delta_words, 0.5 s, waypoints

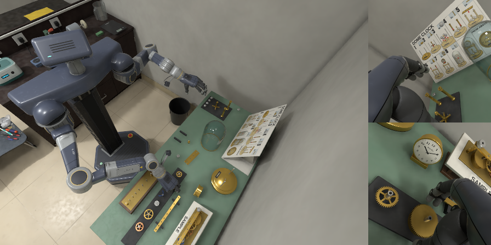R -3 1072 256, 0 100 0, 81 0 -59, 68, tips 15 6 125, 24 88 125, 6 88 125, -10 40 66, -22 39 59. L 126 851 749, 40 91 -5, -85 39 36, 96, tips 15 12 123, 21 -106 124, 4 -106 125, -13 -107 122, -28 -104 102. Base. Camera 1108, 6 85 53, 100 -7 0

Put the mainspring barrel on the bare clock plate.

R down 8 away 1 tipaway 0 close 4t500503500i500496500m500496500r500500500l500500500 L right 0 tipaway 0 B500500500
